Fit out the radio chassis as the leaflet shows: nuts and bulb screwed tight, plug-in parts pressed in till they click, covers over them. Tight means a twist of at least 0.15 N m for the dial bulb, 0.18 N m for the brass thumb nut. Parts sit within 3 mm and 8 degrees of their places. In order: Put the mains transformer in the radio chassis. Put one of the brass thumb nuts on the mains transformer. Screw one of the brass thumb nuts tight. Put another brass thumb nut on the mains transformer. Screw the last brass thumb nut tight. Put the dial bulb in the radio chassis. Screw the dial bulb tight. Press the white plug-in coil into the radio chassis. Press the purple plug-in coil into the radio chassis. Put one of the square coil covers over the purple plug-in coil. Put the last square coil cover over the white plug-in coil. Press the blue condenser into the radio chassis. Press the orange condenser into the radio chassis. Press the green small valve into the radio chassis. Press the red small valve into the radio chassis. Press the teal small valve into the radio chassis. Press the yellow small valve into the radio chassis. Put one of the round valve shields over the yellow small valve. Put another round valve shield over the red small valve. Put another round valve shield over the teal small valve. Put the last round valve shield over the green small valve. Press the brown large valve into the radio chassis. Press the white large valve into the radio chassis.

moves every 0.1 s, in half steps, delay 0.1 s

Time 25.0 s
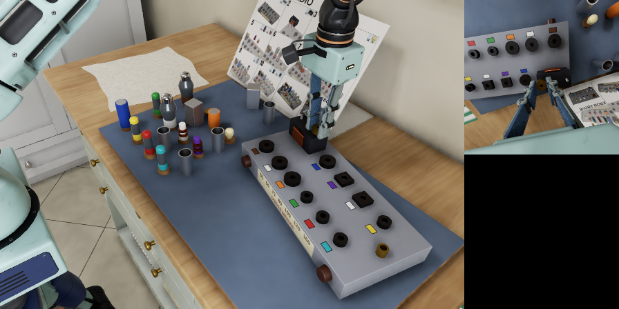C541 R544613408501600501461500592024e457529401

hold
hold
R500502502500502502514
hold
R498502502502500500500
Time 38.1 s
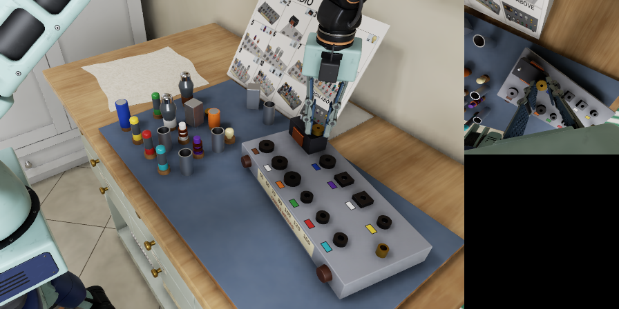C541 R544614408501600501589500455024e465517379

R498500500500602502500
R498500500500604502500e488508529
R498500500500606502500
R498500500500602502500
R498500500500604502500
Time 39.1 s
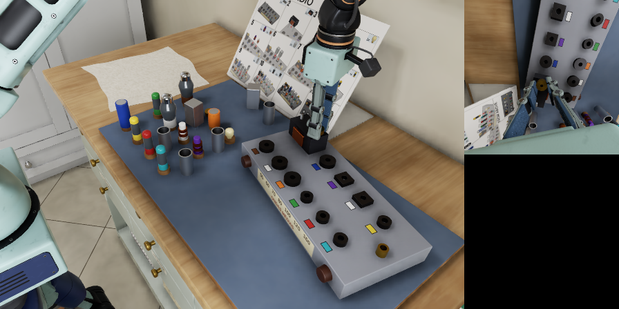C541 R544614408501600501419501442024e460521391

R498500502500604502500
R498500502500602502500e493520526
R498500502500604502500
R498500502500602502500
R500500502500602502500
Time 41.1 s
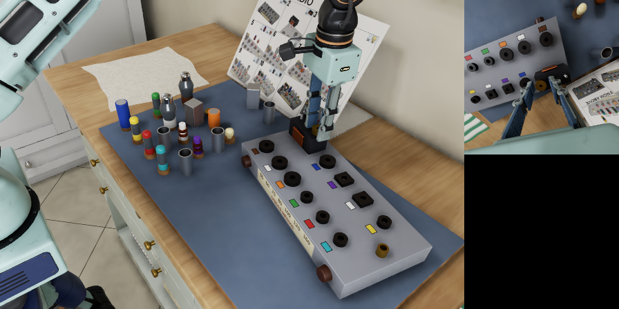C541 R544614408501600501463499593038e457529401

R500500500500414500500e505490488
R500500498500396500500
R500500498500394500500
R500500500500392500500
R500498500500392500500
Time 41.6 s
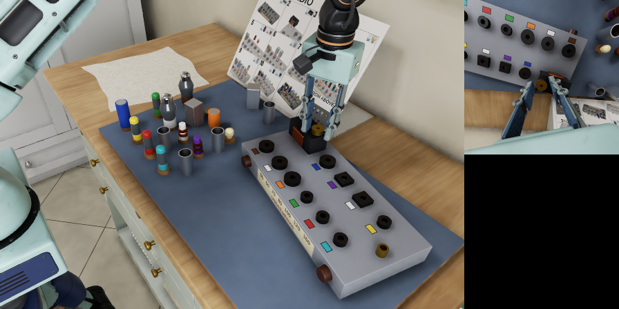C541 R544614408500600501404500527038e459525396

R500500500500394500500
R500500500502392500500e505488482
R500500500502392500500
R500500500500394498500
R500500500500394498500
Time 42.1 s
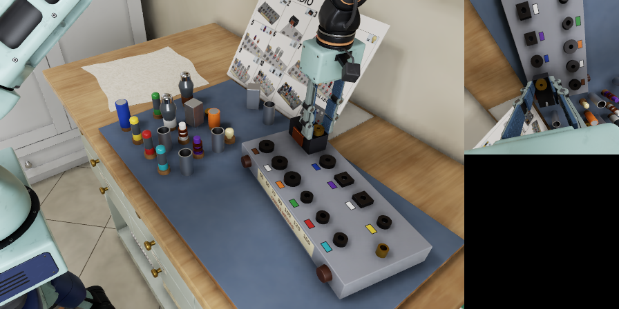C541 R544614408501600501427501432038e460521391

R500500500500392500500
R500500500500392500500
R500498500500392500500
R498500500500394500500
R500500500500394500500
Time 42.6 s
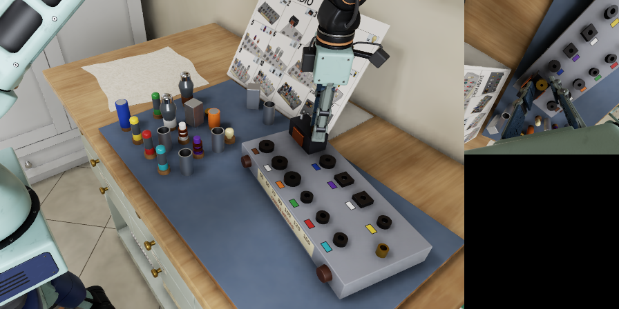C541 R544614408501600501520501402038e463518384

R500500500500394500500
R502500500500392500500e509496482
R500500500500392500500
R500500500500392500500
R500500498500392500500
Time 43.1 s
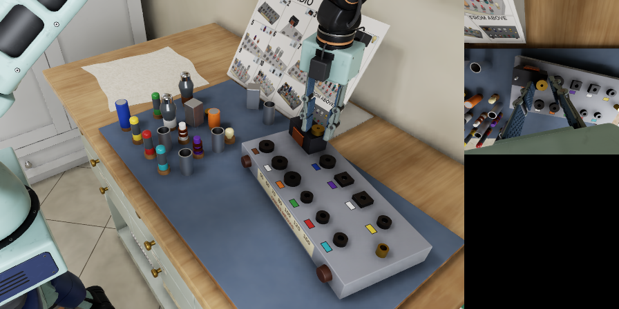C541 R544614408500600501590500456038e466517378

R500500500500394500500
R500500500500394500500
R500498500502392500500
R500498500502394500500
R500500500500396500500e507500484
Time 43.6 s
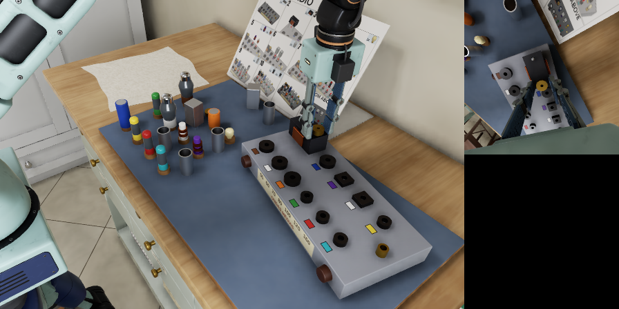C541 R544614408500600501579499562038e469516372

R500502500500416500500
R500502500500442500500
R500500500500470500500
hold
hold
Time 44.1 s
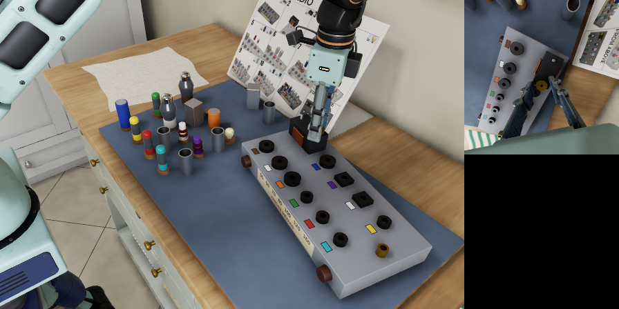C541 R544614408500600501542499591038e470516370

R500500500500500500462
hold
hold
hold
hold
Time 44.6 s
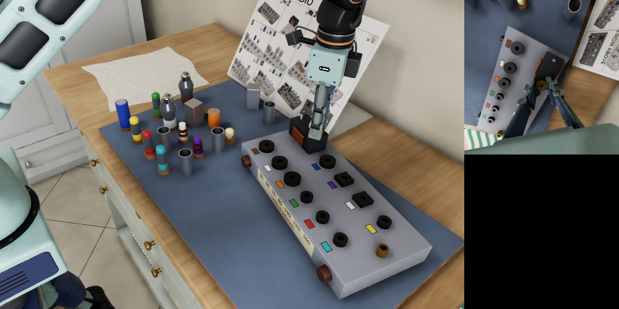C541 R544614408500600501542499591024e470516370

hold
R500500500500508500500
R500500500500544500500
R500500500500582500500
R500500500500600500500
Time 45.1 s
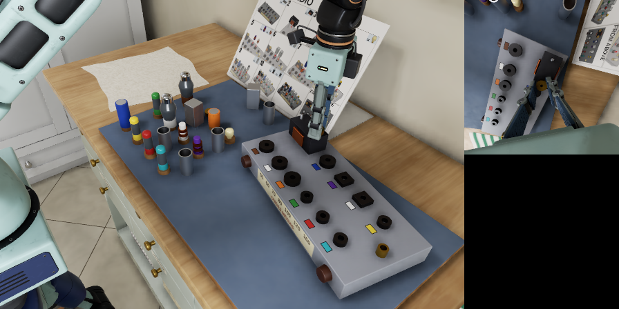C541 R544614408500600501562499579024e469516371

R500500500500602500500
R500500500500606500500
R500500500500604500500
R500500500500602500500
R498500500500604500500
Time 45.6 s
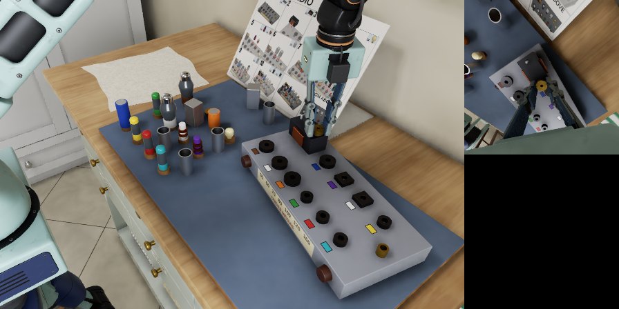C541 R544614408501600501600500493024e466517377

R498500500500602500500e489506527
R498500500500602502500
R498500500500604502500
R498500500500602502500
R498500500500604502500
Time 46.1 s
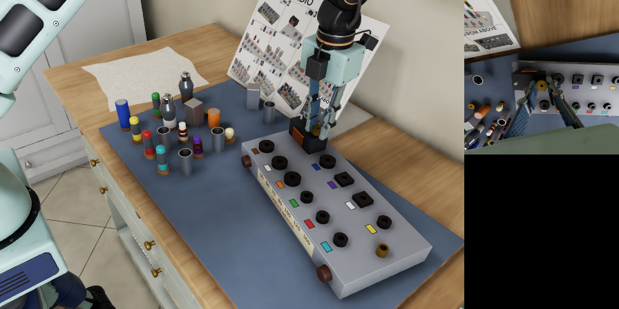C541 R544614408501600501541500409024e463518383

R498500500500604502500
R498500500500604502500
R498500500500604502500
R498500502500602502500
R498500502500602502500e491514526
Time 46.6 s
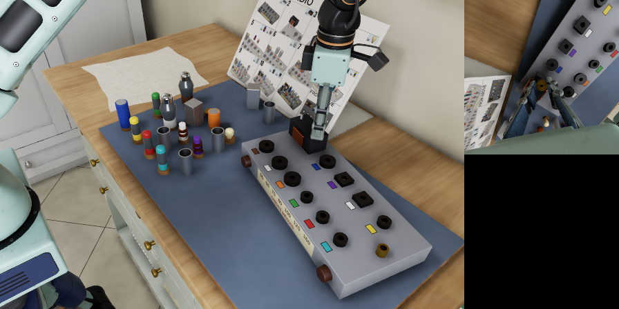C541 R544614408501600501447501416024e461520389

R498500502500602500500
R498500502500602500500
R498500502500604502500
R498500502500604502500
R498500502500604500500
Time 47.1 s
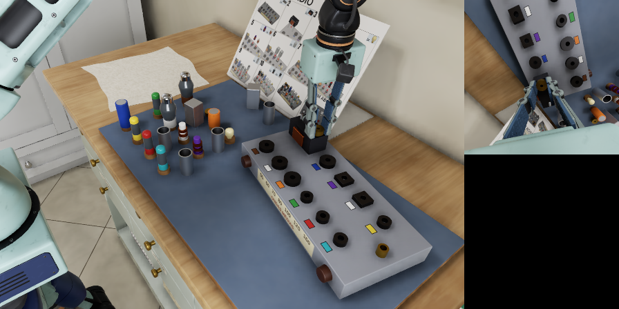C541 R544614408501600501400501498024e459524395

R498500502500602500500
R500500502500604502500e495522524
R500500502500602502500
R500500502500602500500
R500500502500594500500
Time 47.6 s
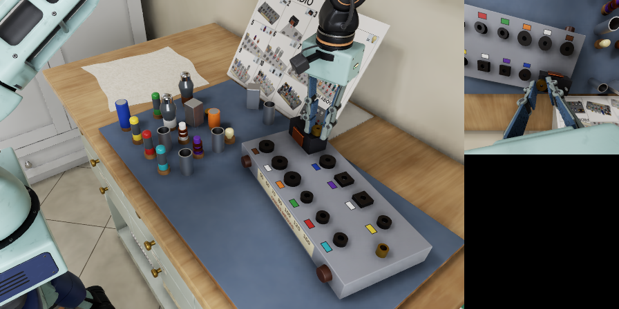C541 R544614408501600501435500576024e457528401

R500500502500558500500
hold
R500500502500502500500
hold
R500500502500500500514
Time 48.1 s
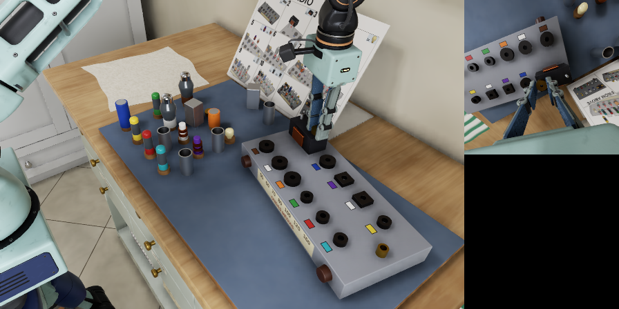C541 R544614408501600501466500594024e457529402

hold
hold
hold
R502500498500492500500
R500500498500454500500
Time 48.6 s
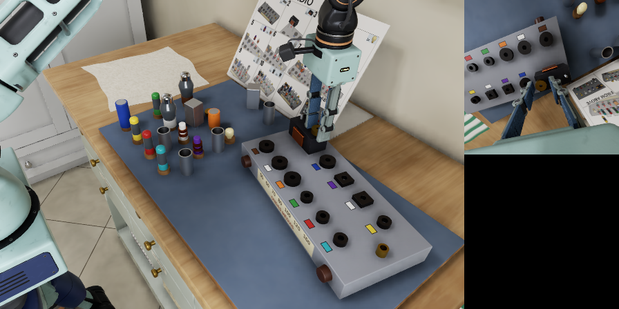C541 R544614408501600501459500591038e457529402

R500500498500414500500
R500500498500398500500
R502498500500392500500e507488482
R500500500500392500500
R500500500500394500500
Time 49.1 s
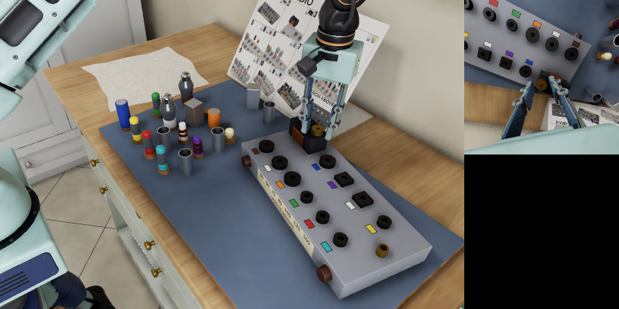C541 R544614408500600501401500517038e459525397

R500498500500394500500
R500500500500394500500
R500500500500392500500
R500500498502392500500e507488482
R500498500502394500500
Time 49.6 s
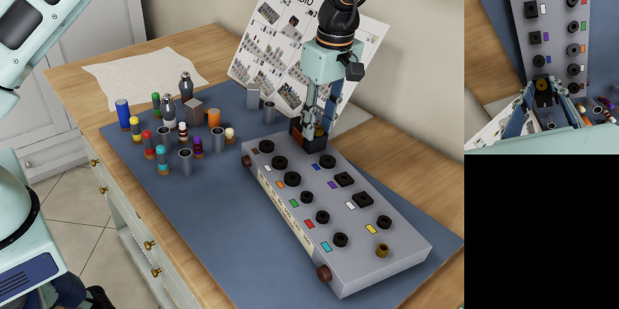C541 R544614408500600501426501432038e461521391

R498500500500392500500
R500500500500392500500
R500500500500390500500
R500500500500394500500
R500500500500392500500
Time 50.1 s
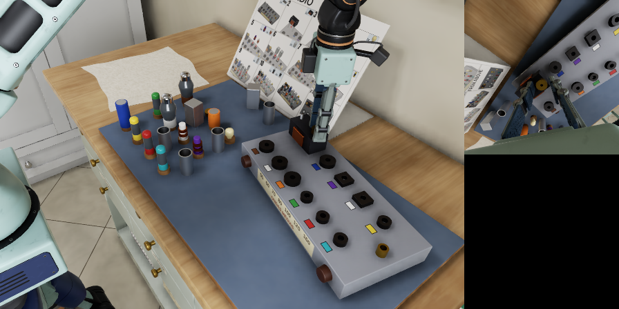C541 R544614408500600501520501402038e463519385

R500500500500392500500
R500500500502396500500
R500500500502394500500
R500500500500392500500
R500500500500394500500e507498484
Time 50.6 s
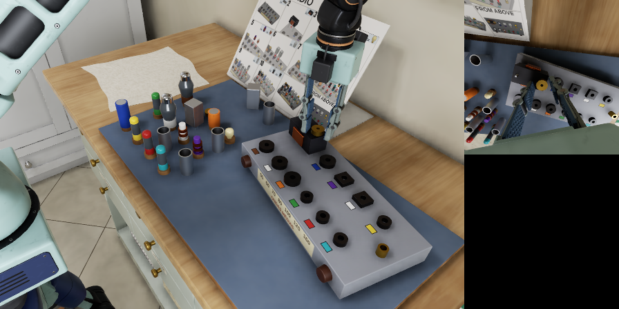C541 R544614408500600501597500475038e466517378

R500500500500392500500
R500500500500392498500
R500500500502394500500
R500500500500392500500
R502500500500398500500
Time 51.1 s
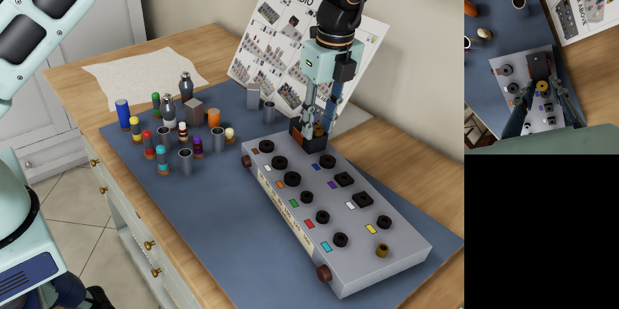C541 R544614408500600501578499563038e468516372

R500500500500418500500
R500500498500442500500
R500500500500470500500
hold
hold
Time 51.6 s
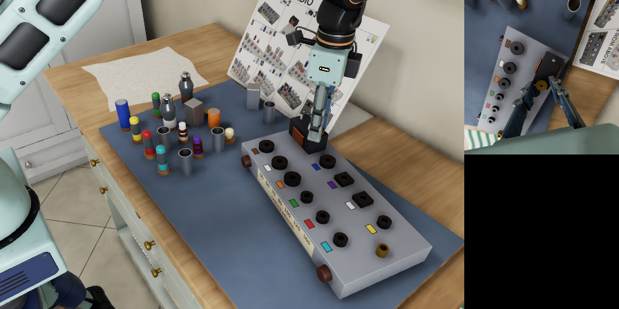C541 R544614408500600500542499591038e470517369

R498500500502500500462
hold
hold
hold
hold
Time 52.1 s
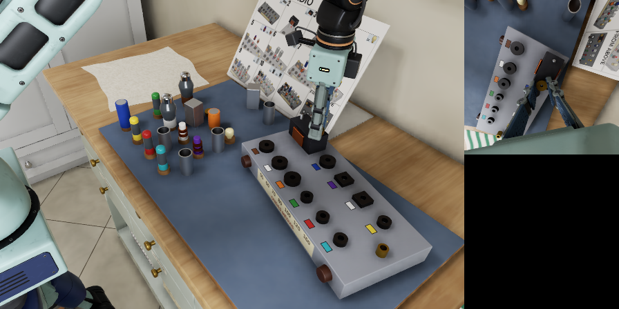C541 R544614408500600501542499591024e470516369

hold
R500500500498508500500
R500500500498544500500
R500500500500582500500
R500500500500600500500
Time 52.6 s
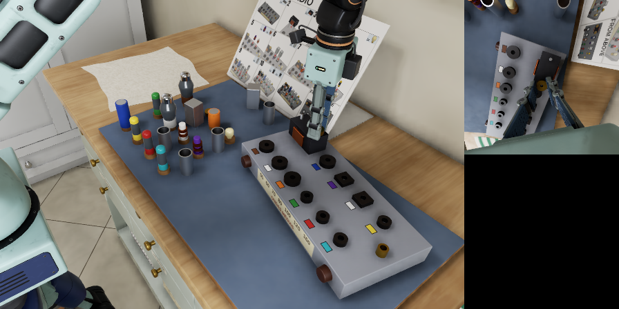C541 R544614408501600501568499573024e469516371

R500500500498600500500
R500500500498600502500e489504527
R500500500500602502500
R500500500500602502500
R500500500500602502500
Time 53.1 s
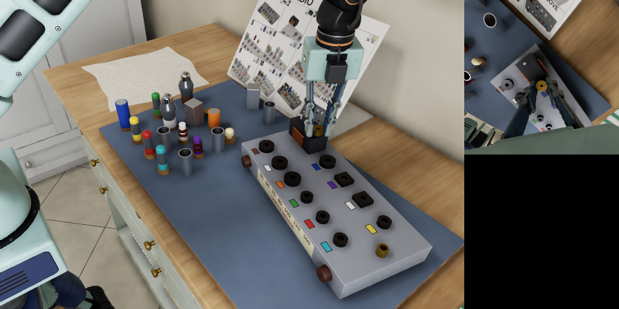C541 R544614408501600501597499475024e466516377

R498500500500602502500
R498500500500600502500
R498500500500600502500
R498500500500600502500
R498500500500602502500e491512526
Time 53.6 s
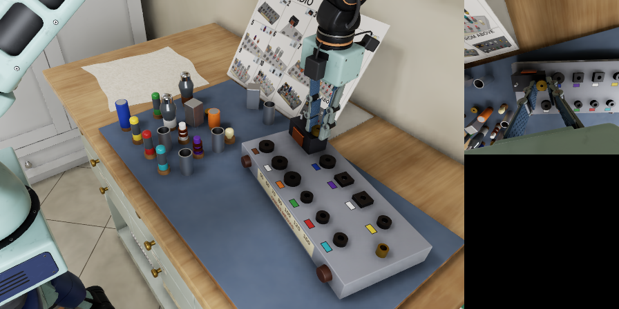C541 R544614408501600501536500407024e464518383

R498500500500602502500
R498500500500604502500
R498500500502604502500
R498500502502600502500
R498500502500600502500
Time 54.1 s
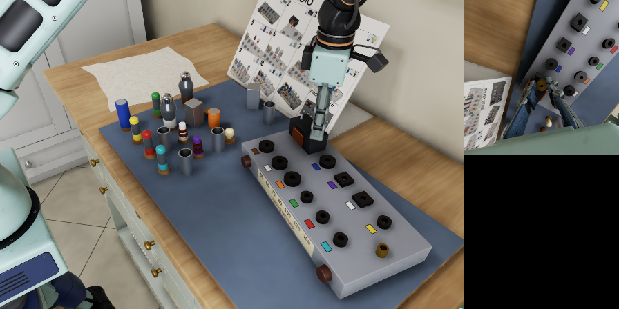C541 R544614408501600501451501413024e461520389

R498500502500600500500
R498500502500602500500e491514526
R498500502500604500500
R498500502500604500500
R498500502500606500500
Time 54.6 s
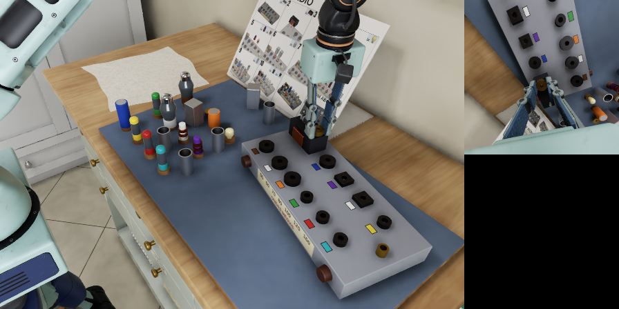C541 R544614408501600501400501498026e459524395

R500500502500606502500
R498500498500604502500
R498500498500602502500
R498498500500604500500e493518522
R498498500500596500500
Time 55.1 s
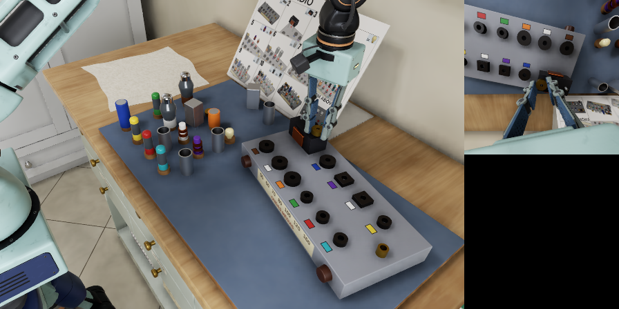C541 R544614408500600501435500576026e458528400

R498500500500560500500
R500500500500522500500
hold
hold
R500500502500500500512
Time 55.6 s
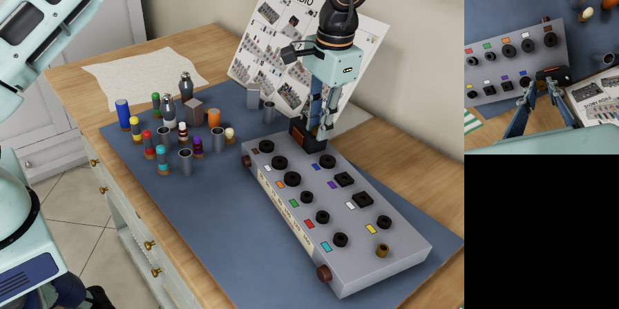C541 R544614408501600501457500590025e457529401

hold
hold
hold
hold
hold
R500474500
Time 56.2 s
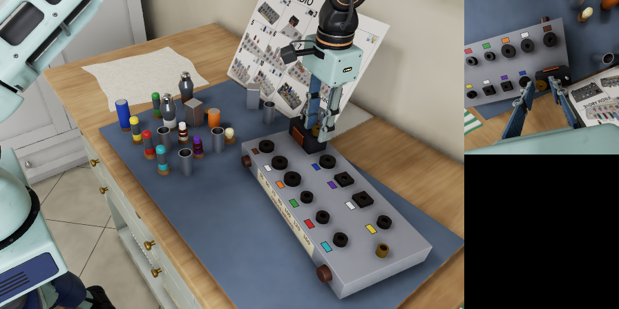C541 R544614408501600501457500590038e457529401

R498452500500496500508
R492452504500486500500
R485466511500476500500
R481486515500468500500
R479498517500464500500
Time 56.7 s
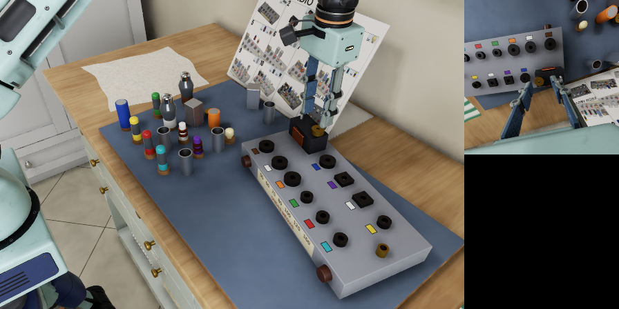C541 R541605411501600501440500580046e454524400

R479504517500464502500
R479504517500462500500
R479504517500460500500
R479504517500462500500
R479504517500462500500e484492507
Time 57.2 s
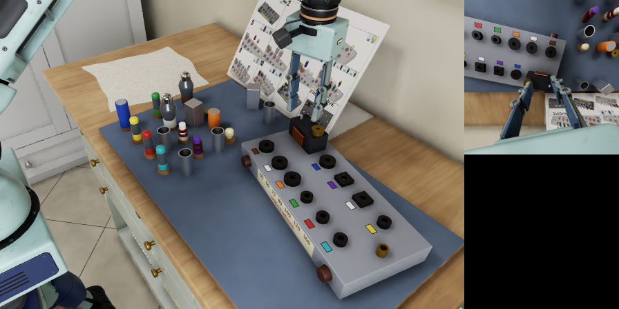C541 R536606415501600501418500557046e450521400

R477504517500462500500
R479504517500462500500
R479506517500462500500
R479504517500462500500
R477504517500462500500
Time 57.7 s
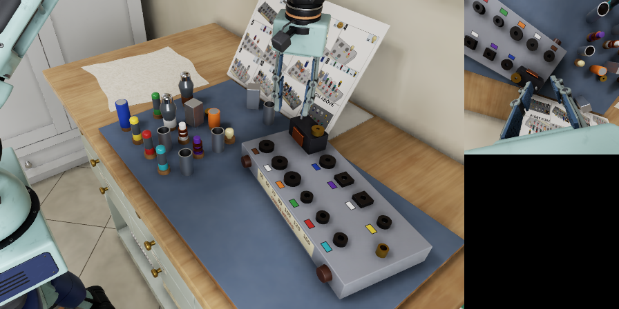C541 R530607420501600501403500523046e446518400

R479504517500462500500
R479504519500462500500
R479504517500464500500
R479504517500464500500
R479504515500462500500
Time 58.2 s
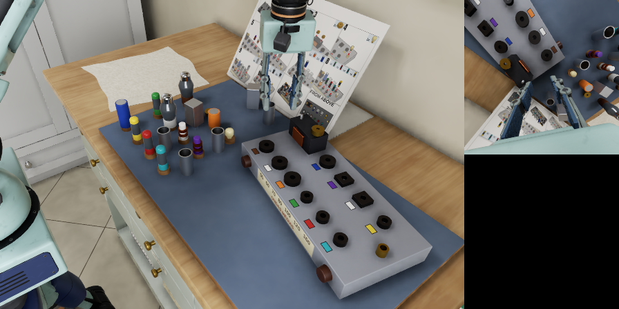C541 R523608425501600501401501483046e442515399

R477504517500462500500
R479504517500462500500
R479504517500462500500
R479504517500462500500
R477504517498462500500
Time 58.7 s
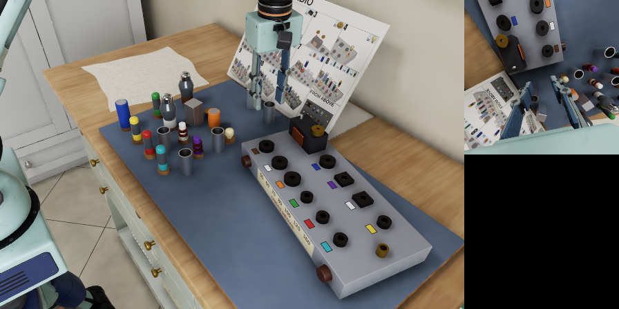C541 R518609429501600501412501452046e440512398

R479504517498462500500
R479504519500462500500
R479504517502462500500
R477504517500462502500
R479504515500462502500
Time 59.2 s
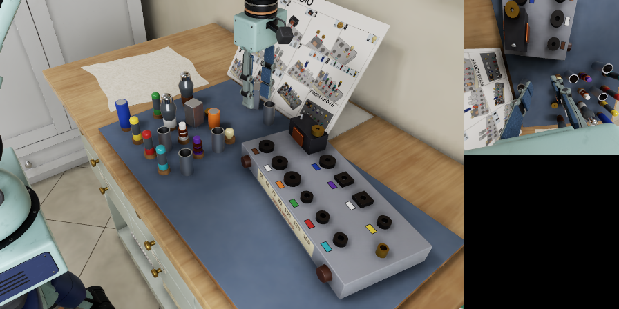C541 R511611434500600501438501421046e438510397

R479504517500462500500
R479504517500462500500e488496501
R479504517500462500500
R479506517500462500500
R479504517500462500500
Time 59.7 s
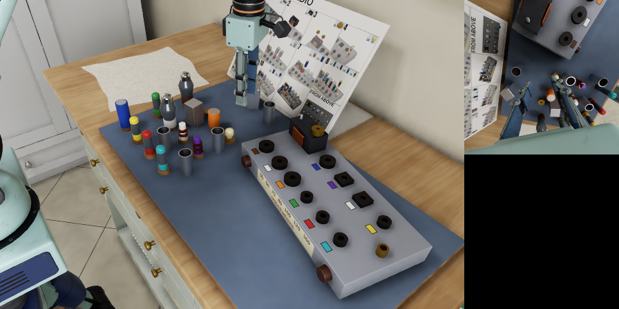C541 R506612439501600501467501406046e436509397

R477504517500462500500
R477504519500462500500
R479504517500462500500
R479504517500462500500
R479504517500462500500
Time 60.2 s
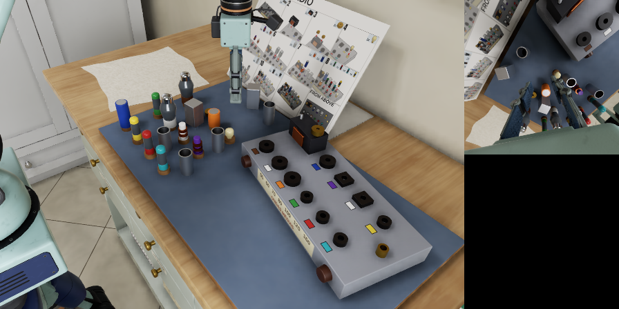C541 R500613444501600501507501400046e434508396

R479504517500462500500
R479504517500462502500
R479504517500462502500
R479504517500462500500
R477504517500464500500
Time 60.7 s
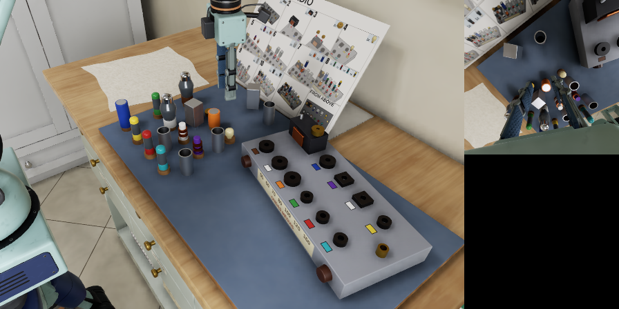C541 R494614449501600501542500409046e434507396

R477504517500462500500
R479504517500462500500
R479504517500464500500
R479504517500462500500
R479508517500462500500
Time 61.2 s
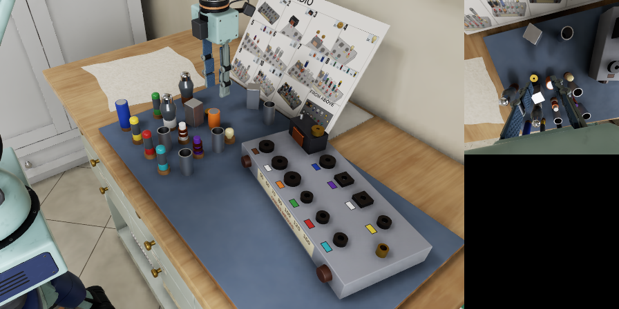C541 R488615453501600501572500430046e433507396

R481512515500466500500
R483520513500472500500
R485528511500476500500
R492540508500482500500
R494548506502488502500
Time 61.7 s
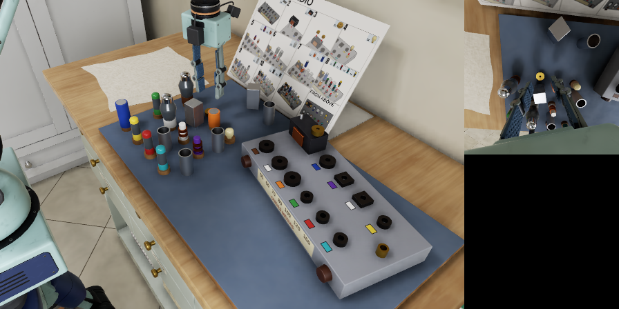C541 R484622456501600500585500448046e434509398

R496542502502494502500e503516516
R498530500500498500500e499512514
R500516502
hold
hold
